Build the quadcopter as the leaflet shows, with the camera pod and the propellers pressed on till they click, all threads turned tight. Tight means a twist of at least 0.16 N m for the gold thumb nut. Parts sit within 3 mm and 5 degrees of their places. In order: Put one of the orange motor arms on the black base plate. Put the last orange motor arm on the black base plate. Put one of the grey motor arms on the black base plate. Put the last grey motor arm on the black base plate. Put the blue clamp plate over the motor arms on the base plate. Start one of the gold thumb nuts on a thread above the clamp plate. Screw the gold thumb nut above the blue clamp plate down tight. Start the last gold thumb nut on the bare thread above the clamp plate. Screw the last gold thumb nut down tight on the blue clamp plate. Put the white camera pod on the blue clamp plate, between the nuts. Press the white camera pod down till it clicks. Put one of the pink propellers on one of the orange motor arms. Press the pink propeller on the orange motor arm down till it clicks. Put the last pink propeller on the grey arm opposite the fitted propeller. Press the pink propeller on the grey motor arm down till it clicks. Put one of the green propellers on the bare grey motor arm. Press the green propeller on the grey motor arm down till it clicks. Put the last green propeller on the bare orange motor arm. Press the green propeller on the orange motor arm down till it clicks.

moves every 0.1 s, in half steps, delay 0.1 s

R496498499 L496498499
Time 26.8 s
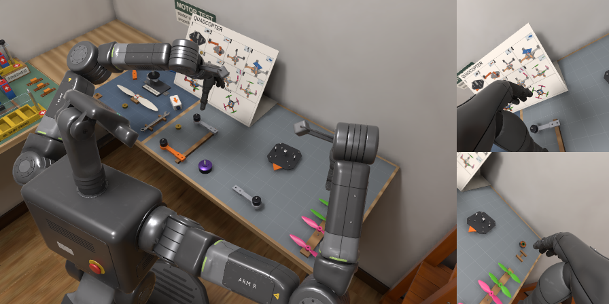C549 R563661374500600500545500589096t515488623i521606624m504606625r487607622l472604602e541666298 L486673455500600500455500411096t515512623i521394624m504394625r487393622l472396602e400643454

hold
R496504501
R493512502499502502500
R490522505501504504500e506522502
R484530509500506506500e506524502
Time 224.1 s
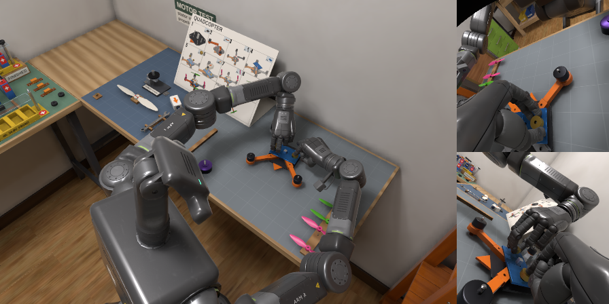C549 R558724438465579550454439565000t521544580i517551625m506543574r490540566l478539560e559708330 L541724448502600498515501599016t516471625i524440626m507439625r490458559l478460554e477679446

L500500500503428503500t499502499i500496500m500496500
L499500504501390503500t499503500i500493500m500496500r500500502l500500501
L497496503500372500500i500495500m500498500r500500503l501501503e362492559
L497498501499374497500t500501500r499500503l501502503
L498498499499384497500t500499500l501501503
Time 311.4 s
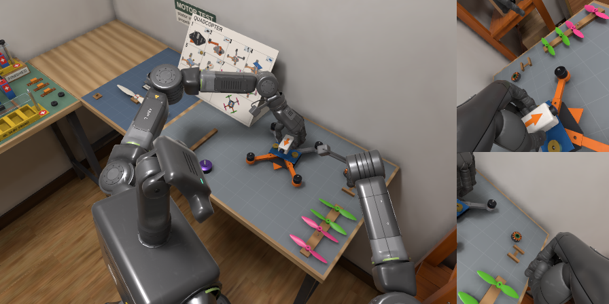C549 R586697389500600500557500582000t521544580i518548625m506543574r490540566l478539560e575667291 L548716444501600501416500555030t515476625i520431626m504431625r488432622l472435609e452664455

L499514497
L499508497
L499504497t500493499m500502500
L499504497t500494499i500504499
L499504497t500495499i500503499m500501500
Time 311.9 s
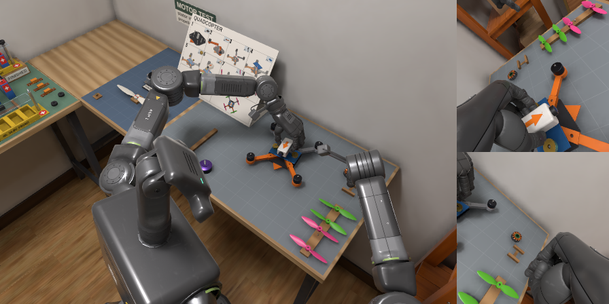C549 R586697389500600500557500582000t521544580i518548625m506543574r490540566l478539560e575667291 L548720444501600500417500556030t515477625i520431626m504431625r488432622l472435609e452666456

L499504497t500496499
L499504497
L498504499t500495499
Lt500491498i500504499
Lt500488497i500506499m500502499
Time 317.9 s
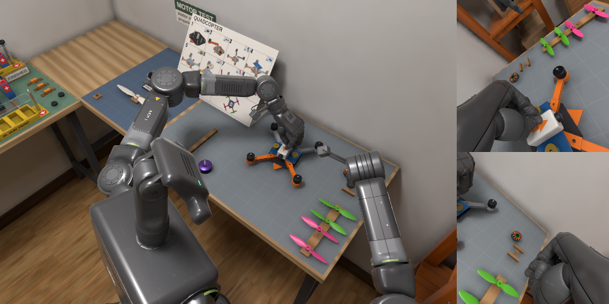C549 R586697388500600501557500582000t521544580i518548625m506543574r490540566l478539560e575667291 L549718443502600499417502555000t513450621i521453624m504450624r488449621l472447609e453666455

Lt510459469i497523486m500513493
Lt509462471i497521487m498512494
Lt507468478i498517491m498509496
L491548508t506475484i499513494m497507498
L491550508t504483489i500509497m497504499
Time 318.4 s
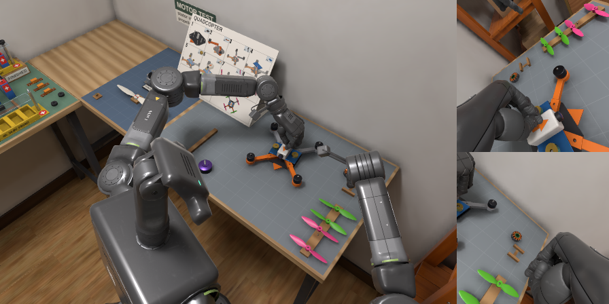C549 R586697388500600501557500582000t521544580i518548625m506543574r490540566l478539560e575667291 L549718442502600500417502555000t513450621i521454623m504449624r488449621l472447609e453666456

Lt504490494i503504500m500501501
Lt503498498i503499501m500498502
Lt501505501i501492503m499496504
Lt501504500i502492503m499495504
Lt501503500
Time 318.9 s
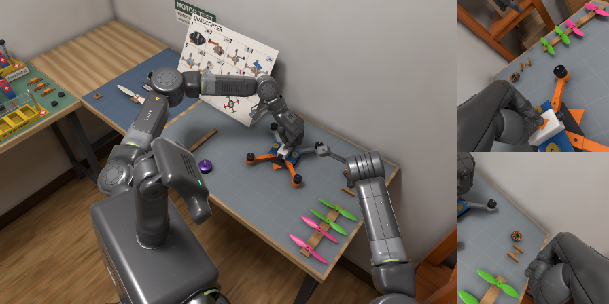C549 R586697388500600501557500582000t521544580i518548625m506543574r490540566l478539560e575667291 L550718443503600500417502555000t512453621i522456623m502450623r488449621l472447609e453666456

Lt500503500i503492503
L490548505
L490534505m499495504
L490516505
L491504503i503492503e501492498
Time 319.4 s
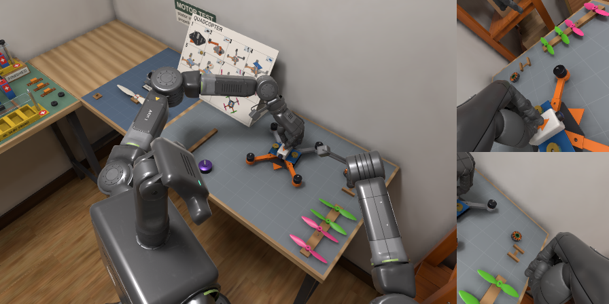C549 R586697388500600501557500582000t521544580i518548625m506543574r490540566l478539560e575667291 L549718443503600500417502555000t512455620i523456624m503450624r488449621l472447609e453666456

L491492501t499503500
L493484502
L496478501t501496499i500501499m500499500
L499472497t504476490i497514495m501507496
L499470496t508461476i496523488m502513492
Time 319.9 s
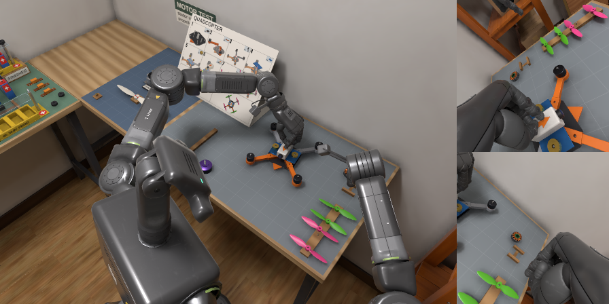C549 R586697389500600500556500583000t521544580i518548625m506543574r490540566l478539560e575667291 L548715444500600500417500556000t512454619i525450625m502447626r488449621l472447609e453663455

L499470497t507464474i495520488m503514492
L498474499t505482488i498512492m502507496
L498484499t504492496i502508495m501504498
Lt503499501i504502498m501502499
Lt502506506i506498501m501501500
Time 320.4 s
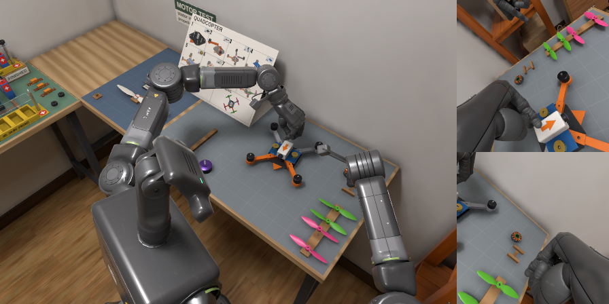C549 R586697389500600500557500582000t521544580i518548625m506543574r490540566l478539560e575667291 L548709444500600500417500556000t511436612i519460620m502451624r488449621l472447609e453661455

Lt500513509i506494502m500498501
Lt498520511i503490504m500496502
hold
hold
L499500497
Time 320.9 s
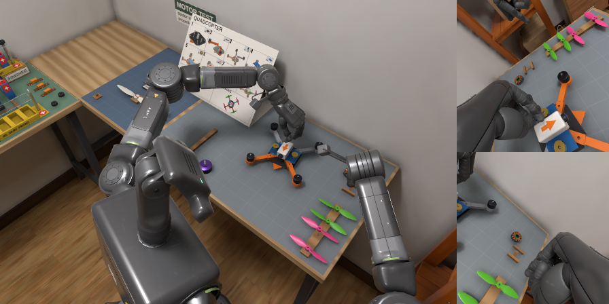C549 R586697389500600500557500582000t521544580i518548625m506543574r490540566l478539560e575667291 L548709444500600500417500556000t514446621i525451624m502449625r488449621l472447609e453661455

hold
L499500497
Lt496510503
Li501498501
Lm500498501
Lt496511503i501497501m499498501
Lt495520506i502490503m500502496r500503499
Lt495531507i502470505m502509482r502512487l504506495
Lt493549504i498457502m503509465r503517466l510517479
Lt496543498i495458497m501502461r503510456l508516461
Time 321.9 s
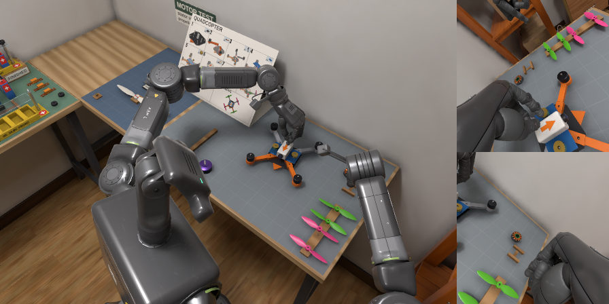C549 R586697389500600500557500582000t521544580i518548625m506543574r490540566l478539560e575667291 L548710444500600500417500556002t512462626i528437628m504453618r488454617l473449608e453661455

Lt503531496i495472495m500497474r500499464l502505460
Lt504520495i496487496m500498489
Lt504511497i496496498m500499495l499496490
Lt502505499i495498499m501500496l500499497
R508496490500502500500 L503498486500494500500t502494502i496502500r500498498l500500498
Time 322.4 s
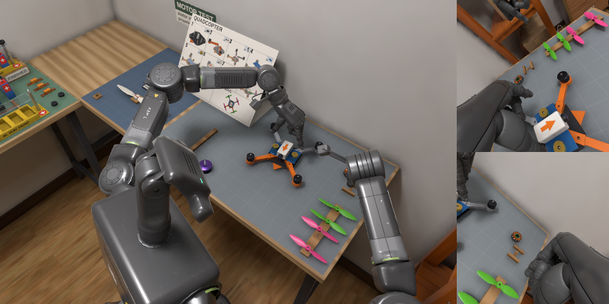C549 R586697389500600500557500582000t521544580i518548625m506543574r490540566l478539560e575667291 L548710444500600500417500556071t512512622i520396625m505456577r490462568l479461561e453661455

R529494470 L510498459500478500500t501487502i497508500e501476492
R552490446500504500500 L519496426500460500500t501486502i499511501e506452483
R569490428500506500500 L524494403500448500500i499512496e511420466
R577488421500506500500 L529494389500442500500t501495500i500513488e532398443
R577488421500506500500 L529494388500440500500i500514483e549384417
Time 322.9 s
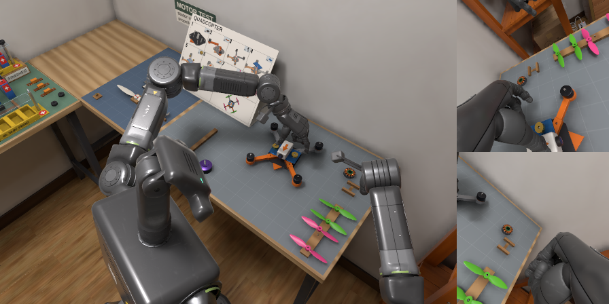C549 R595696380500600500559500581000t521544580i518548625m506543574r490540566l478539560e575668284 L552710432499600500406499535051t514498626i516408624m506456575r490460567l479461560e453652451

R574490424500506500500 L529500389500438500500t500513498i500511487e564384391
R567490434500506500500 L528500393500438500500i501511494e574388362
R553490448 L528502393500436500500t501508499i501510499e578406345
R536492462500504500500 L526506391498436499500i501505500e578446357
R520496479 L529512383499432497500t500499500i500502500e583490386
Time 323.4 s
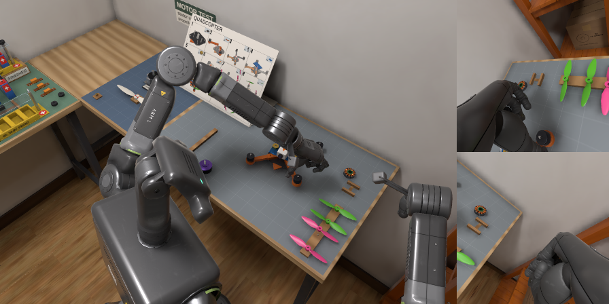C549 R613694363499600500562500578000t521544580i518548625m506543574r490540566l478539560e574669272 L559710405499600501401499484050t515508624i517429608m506456575r490460567l479461560e469624422

R506496494 L533518378501428498500t500484502i501506497m500501498r500500498l500500499e591528410
L531534382501432498500t500497500i500502500m500501500r500500499l500499500e600554424
L524552396498440499500t500496500i500501501l500500501e598574436
L515558431498462499500t500497498l500500501e573572464
L504554470498482499500t500492494e547560493
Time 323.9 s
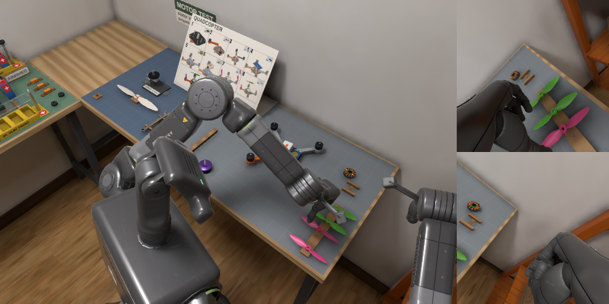C549 R616693360499600500563500577000t521544580i518548625m506543574r490540566l478539560e574669271 L567717376500600500426500433041t515501625i517433607m506457574r491460566l479461559e491631399

L499534496t500492492e523536506
L497512501t500490486e511516504
L496500499500500500500t501488487e504506499
Lt501489491
Lt501491496
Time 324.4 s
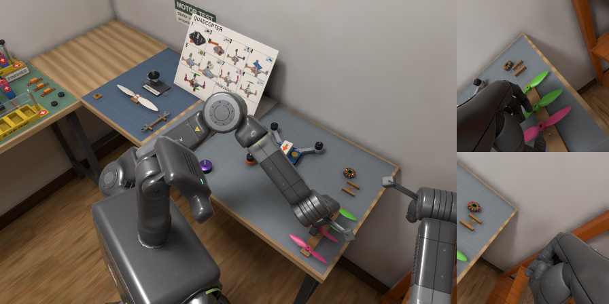C549 R615693360499600500563500577000t521544580i518548625m506543574r490540566l478539560e574669271 L568725372500600500432500427025t516485611i517433608m506457574r491460566l479461560e497639399

hold
Lt500498499
Lt501497500
hold
Lt500497499i500504498m500499500l500500499
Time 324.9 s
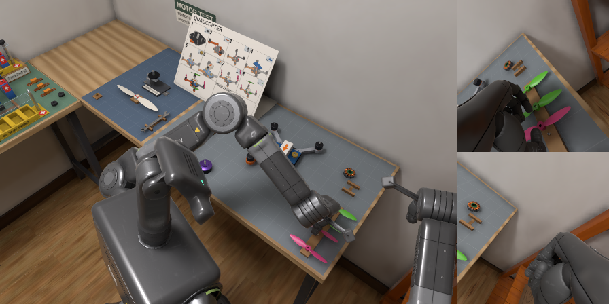C549 R616693360499600500563500577000t521544580i518548625m506543574r490540566l478539560e574670271 L568725371499600500431499427015t517475607i517433608m506457574r491460566l479461560e497639398

Lt500489496i502512495m500500497r500500498l500500498
L497500501500508500500t500499499i500501499m500499500r499500500l501500500e499506515
L496504501500524500500t500502501i499495502m500500501l500500501e499524546
L493508502500542500500i499493503l500500501e498538569
L491512501500554500500r500500501e493550584
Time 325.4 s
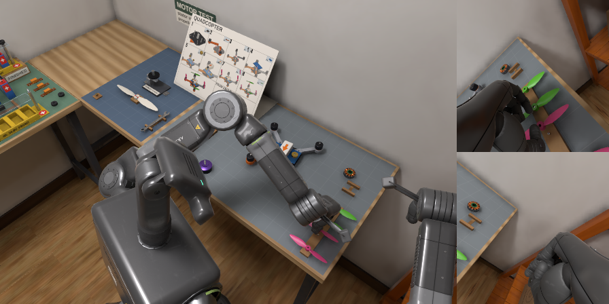C549 R616694360499600500563500577000t521544580i518548625m506543574r490540566l478539560e574670271 L568726371499600500421499438012t517472606i517434608m506457574r490460565l479461560e497643406

L493514502499556497500e489548576
L494522500499552497500
L494528498500540500500
L496530499500520500500
L496526499t500495500i500505500
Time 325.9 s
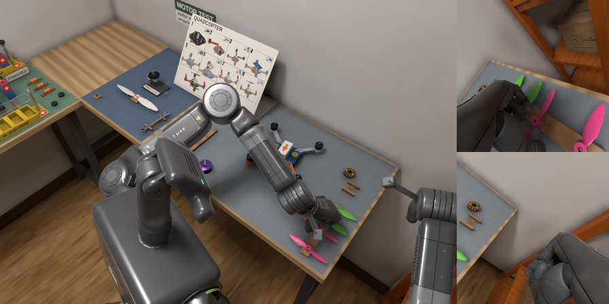C549 R616693360499600500563500577000t521544580i518548625m506543574r490540566l478539560e574670271 L567731371499600500404500471013t517473606i518433608m506457574r490460566l478461560e494650418

L497512501
Li500505500
Li500505500
Lt500499500i500505500
Lt500498500i500505500
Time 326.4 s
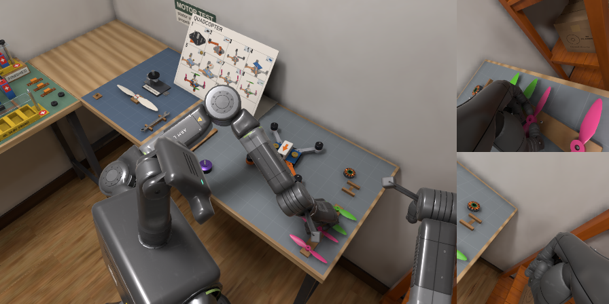C549 R616693360499600500563500577000t521544580i518548625m506543574r490540566l478539560e574670271 L567734371500600500404500471004t517468606i518440608m506457574r490460566l478461560e495652419

Lt500501500i500501500
Lt500499499i500502499m500500499r500500499l500500499
Lt501496498i501503498m500500497r500500497l501500497
Lt501496498
L496496501t501496499i501504499m500500497r500500497l501499497
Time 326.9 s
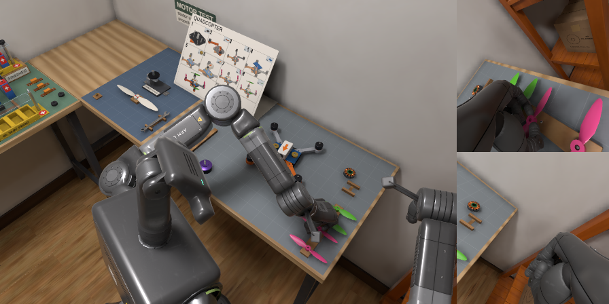C549 R616694360499600500563500577000t521544580i518548625m506543574r490540566l478539560e574670271 L567734372500600500404500471003t518467606i519442607m506457572r490460564l479461558e495652419

L496490501m500500497r500500497
L498484499i500505499m500500497l500500498
L500478500m500500497r500500497l500500498
L497472501t500498499i500503499m500500497l500500498
L497462501m500499498r500499499l500499499
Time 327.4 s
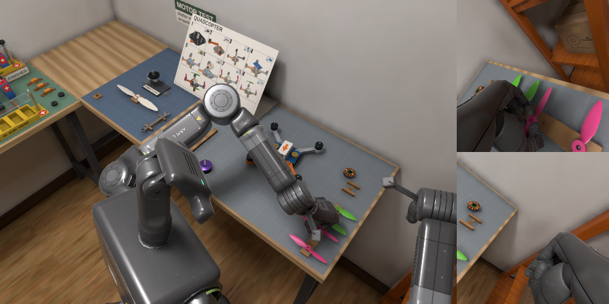C549 R616694360499600500563500577000t521544580i518548625m506543574r490540566l478539560e574670271 L567731371500600500404500471002t518467607i518442608m506457568r490460560l479460554e495651419

L497458501m500499500r500498500e491478497
L497460501e491478495
L497472501
L498484499
L498494499
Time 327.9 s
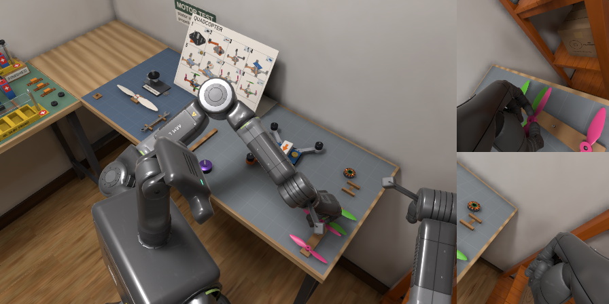C549 R616694360499600500563500577000t521544580i518548625m506543574r490540566l478539560e574670271 L567723372500600500404500471003t518467607i518442608m506456567r490458559l478459554e492646419

hold
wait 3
L495498503
hold
hold
L497496501
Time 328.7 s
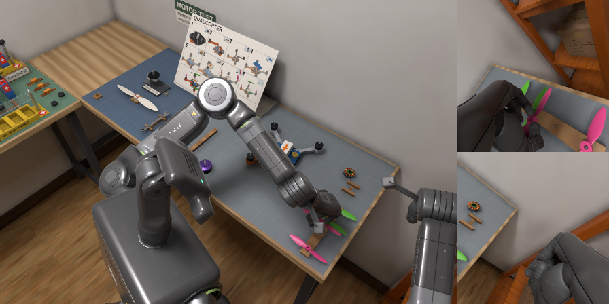C549 R616694360499600500563500577000t521544580i518548625m506543574r490540566l478539560e574670271 L567723372500600500404500471003t518467607i518442608m506456567r490458559l478459554e492646419

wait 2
L495466503500502500500
L489434513500504500500
L470416540500510500500e444464540
L445426570500518500500e418470569
L426444595500524500500e395486591
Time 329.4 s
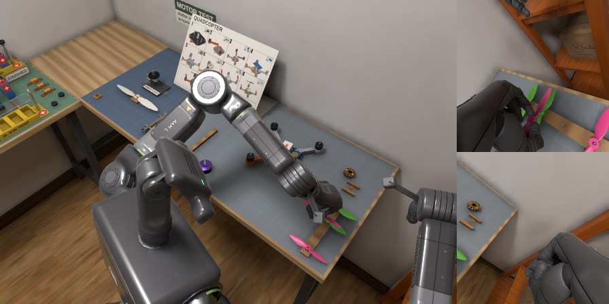C549 R616694360499600500563500577000t521544580i518548625m506543574r490540566l478539560e574670271 L565713375500600500403500474003t518467607i518442608m506456567r490458559l478459554e486642423

L417466607500526500500e386510599
L416484611500526500500e379528596
L416490611500528500500e374536584
L415496609500528500500m500500501r500500501l501500501e374550574
L415500609500528500500e374558561
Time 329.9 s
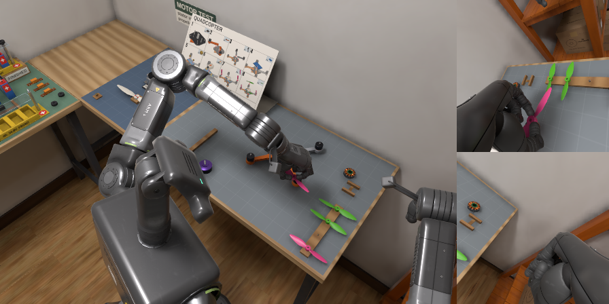C549 R616694360499600500563500577000t521544580i518548625m506543574r490540566l478539560e574670271 L545705401500600500400500496003t518467607i518442608m506456567r490458559l478459554e457644446

L416508611499528502500e376564549
L416514611499528502500e385568535
L420526606500528500500e396564522
L428538594502524501500e411558512
L451548564502516501500
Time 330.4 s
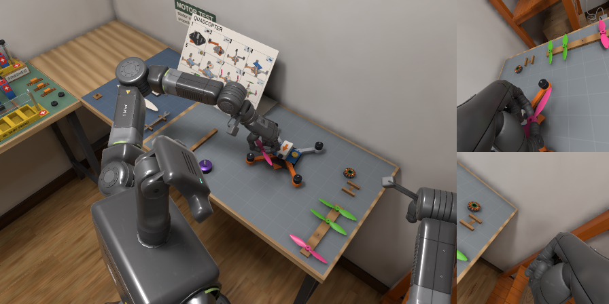C549 R615693360499600500563500577000t521544580i518548625m506543574r490540566l478539560e574670271 L523709431501600499402501522003t518467607i518442608m506456568r490458560l479459555e422663458

L475548532502510501500
L491532508
L497512501
hold
hold
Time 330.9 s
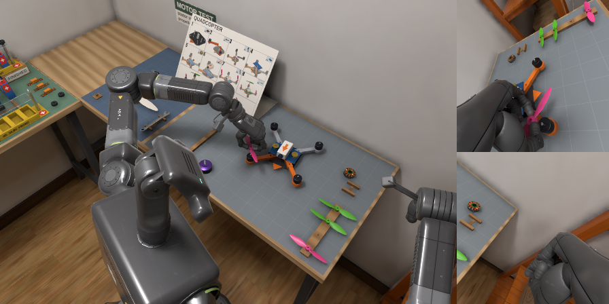C549 R616694360499600500563500577000t521544580i518548625m506543574r490540566l478539560e574670271 L518717437500600500404500528003t518467607i518442608m506456568r490458560l479459555e419667458

hold
hold
L501498498
L501498496
hold
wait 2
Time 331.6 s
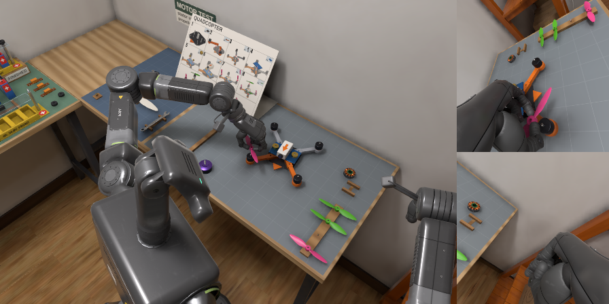C549 R615693360499600500563500577000t521544580i518548625m506543574r490540566l478539560e574670271 L519717437500600500404500528003t518467607i518442608m506456568r490458560l479459555e419667458

L498508499
L498520499
L498528499
L498526499
L499518497
L499510497
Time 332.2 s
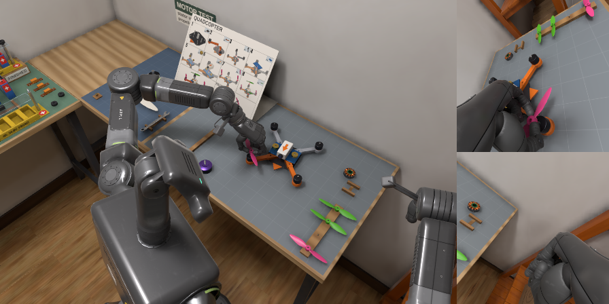C549 R615693360499600500563500577000t521544580i518548625m506543574r490540566l478539560e574670271 L519722437500600500404500528003t518467607i518442608m506456568r490458560l479459555e419669459

L499506497
L498506499
L498504499
L498504499
L498504499
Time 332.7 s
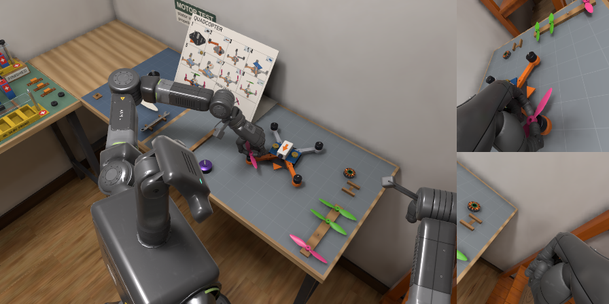C549 R615693360499600500563500577000t521544580i518548625m506543574r490540566l478539560e574670271 L518724437500600500404500528003t518467607i518442608m506456568r490458560l479459555e419669459

L498504499
hold
hold
hold
Lt499499500i500502499
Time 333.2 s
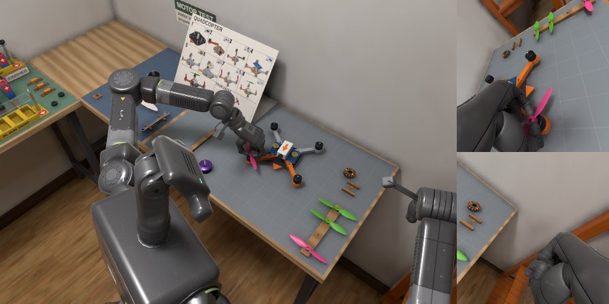C549 R615693360499600500563500577000t521544580i518548625m506543574r490540566l478539560e574670271 L518725437500600500404500528003t518467607i518442608m506456568r490458560l479459555e419670459

Lt500500499i500501500
Lt500501500i500499500
Lt501502500i500498500
Lt500503500i500498499
Lt500503501i499497500
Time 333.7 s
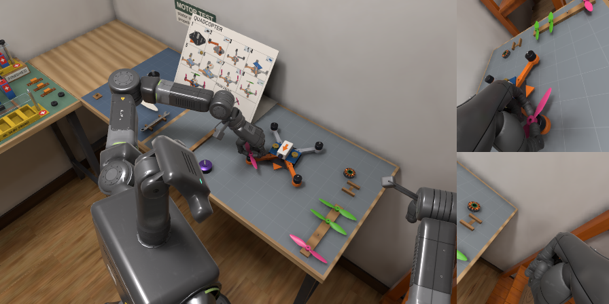C549 R615693360499600500563500577000t521544580i518548625m506543574r490540566l478539560e574670271 L518725437500600500404500528005t518468607i518440608m506456568r490458560l479459555e419670459

Lt500503500i499495500m500500502r500500502l500500502
Lt500501500
Lm500501505r500500502
Lr500500502l500500502
L501492498m500500503
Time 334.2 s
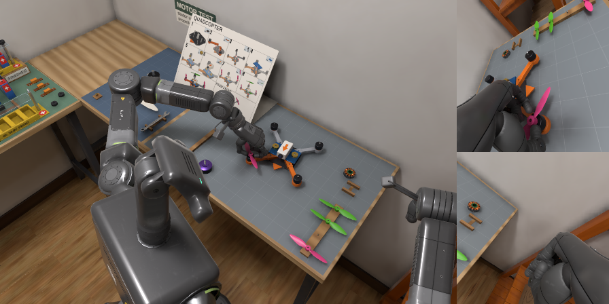C549 R615693360499600500563500577000t521544580i518548625m506543574r490540566l478539560e574670271 L518725437500600500404500528011t518471607i517435608m506456570r490458562l479459556e419670459

L501484498m500500502r500500502
L503478497l500501501
L510480495r500501501
L517486493r500501501
L521494494l500501501
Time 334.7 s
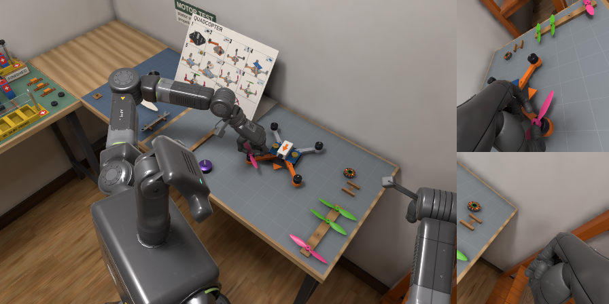C549 R615693360499600500563500577000t521544580i518548625m506543574r490540566l478539560e574670271 L519722437500600500404500528010t518471607i517435608m506457574r490459565l478460559e420669459

L516502495
L508508496
L499512497l501500500e504500501
L496514499e504498501
L498514499500500500500
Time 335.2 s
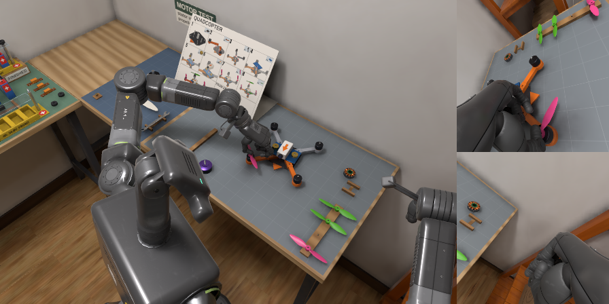C549 R615694360499600500563500577000t521544580i518548625m506543574r490540566l478539560e574670271 L523723436500600500404500527010t518471607i517435608m506457574r490460566l478461560e424668459

L498522499
L498526499
L498532499
L500534500t500502503
L501536498
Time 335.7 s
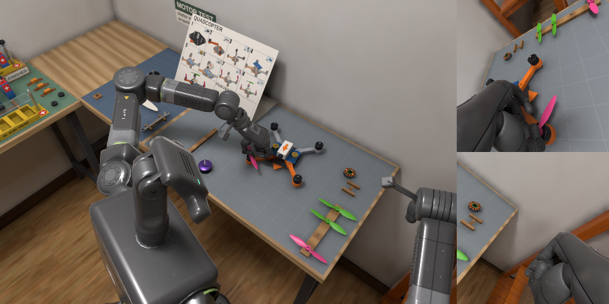C549 R615693360500600500563500577000t521544580i518548625m506543574r490540566l478539560e574670272 L522724436501600500404501527009t518470603i517435608m506457574r490460566l479461559e424668459

hold
Lt500503506
Lt500504507
L502534501t500504508
hold
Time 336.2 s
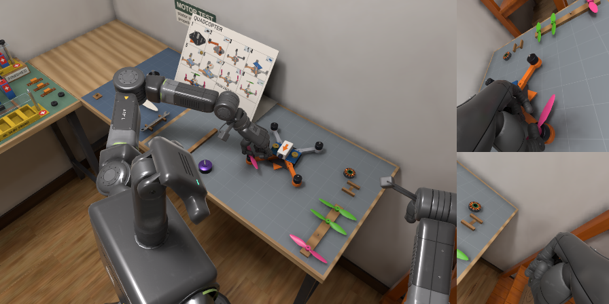C549 R615693360500600500563500577000t521544580i518548625m506543574r490540566l478539560e574670272 L522725436500600501404500527009t517470602i517435608m506457574r490460566l479461559e424668459

L502536501t500505509
L502542501
L502546501
Lt500505508
L502548501t500506509
hold
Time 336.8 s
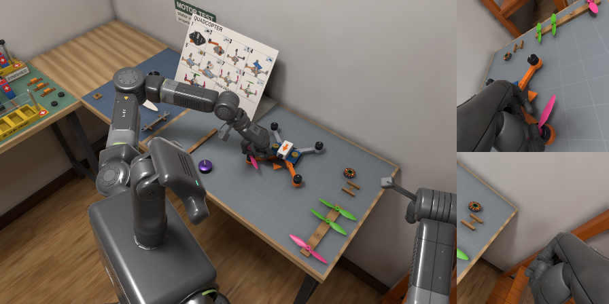C549 R615693359500600500563500577000t521544580i518548625m506543574r490540566l478539560e574670272 L523724436501600501404501527009t517470603i517435608m506457574r490460566l479461559e425668459

hold
L500530500
L500512500
L500500500
L497492501t501506507
L496486501
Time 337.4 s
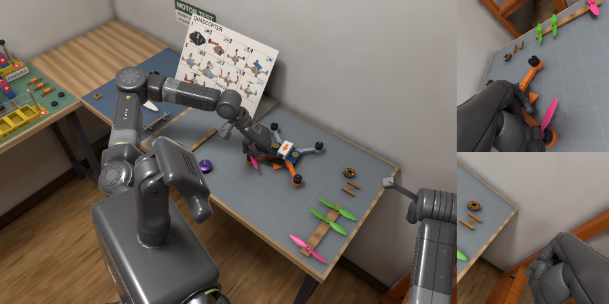C549 R616694360499600500564500577000t521544580i518548625m506543574r490540566l478539560e574670271 L523723435499600500404499528011t517472608i517435608m506457574r490460566l479461559e425668459

L494480500t500504503
L494466498e495486496
L496454499t500497496e497478495
L498452499t500495495
L500460500
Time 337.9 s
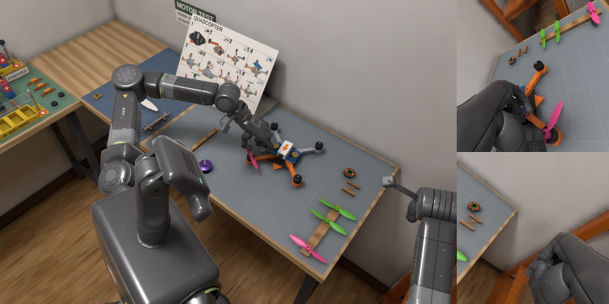C549 R615693360500600500563500577000t521544580i518548625m506543574r490540566l478539560e574670271 L523716436500600500404500527013t518474610i517435608m506457574r490460566l479461559e423665458

L501476498t500498498
Lt500499499
L498498499
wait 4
L498502499
hold
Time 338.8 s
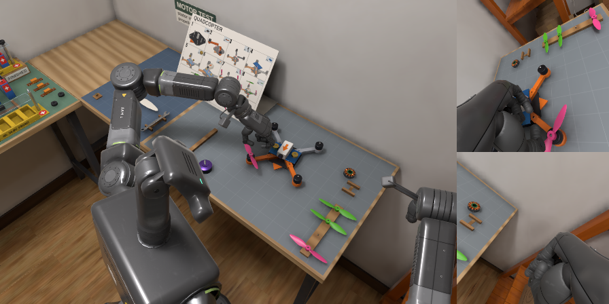C549 R615693360499600500563500577000t521544580i518548625m506543574r490540566l478539560e574670271 L523712436500600500404500527010t518471607i517435608m506457574r490460566l479461559e423664458

hold
hold
L510496470500488500500t500502500i500499500
L523492438500476500500
L538488405500466500500
